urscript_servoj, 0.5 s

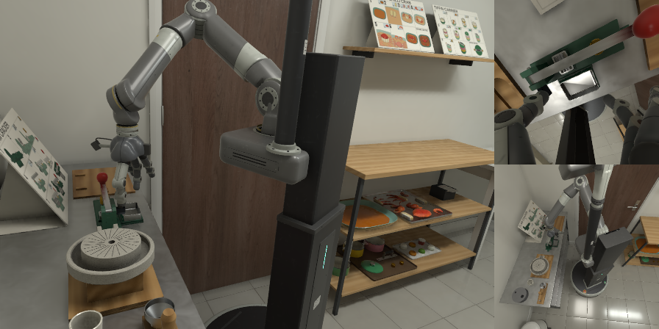R joints 3 54 63 123 129 -60 -6, 345 337 90, -1 0 -100, 57 -82 -1, 101, tips 0 -63 176, 30 125 157, 0 61 178, -30 125 157. Torso joints 852. Base. Camera -484 912 529, 55 -77 -32, -80 -60 8
servoj([0.0493, 0.9442, 1.1033, 2.1446, 2.2456, -1.0404, -0.0963])
rq_move(86)
set_thumb([0.000, -0.063, 0.176])
set_index([0.030, 0.125, 0.157])
set_middle([0.000, 0.061, 0.178])
set_ring([-0.030, 0.125, 0.157])
set_torso([0.852])
set_base([0.000, 0.000, 0.0000])

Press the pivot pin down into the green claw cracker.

servoj([0.0460, 0.9315, 1.1078, 2.1411, 2.2643, -1.0533, -0.0958])
rq_move(89)
set_thumb([0.000, -0.062, 0.176])
set_index([0.030, 0.124, 0.158])
set_ring([-0.030, 0.124, 0.157])
set_base([0.000, 0.000, -0.0004])
